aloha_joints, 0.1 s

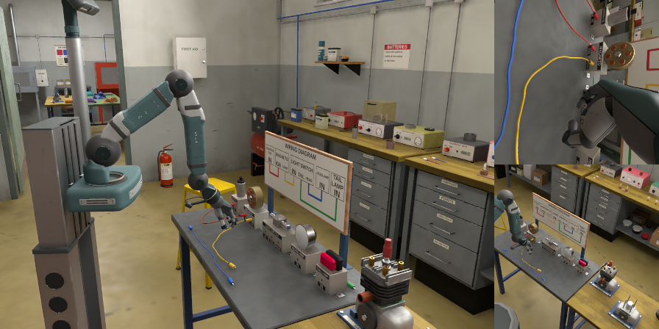R joints -14 45 133 -35 -60, 488 88 868, 37 -44 -82, 49 84 -23, 17, tips 17 24 106, 17 70 107, 6 43 74. Torso joints 728. Base. Camera 479 -1338 1521, 5 96 -27, 100 -5 0
[-0.251, 0.781, 2.317, -0.612, -1.043, 0.18, 0.017, 0.024, 0.106, 0.017, 0.070, 0.107, 0.006, 0.043, 0.074, 0.728, 0.000, 0.000, 0.000]

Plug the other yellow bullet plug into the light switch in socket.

[-0.077, 0.809, 2.384, -0.787, -0.906, 0.18, 0.017, 0.024, 0.106, 0.017, 0.070, 0.108, 0.006, 0.044, 0.073, 0.728, 0.000, 0.000, -0.001]
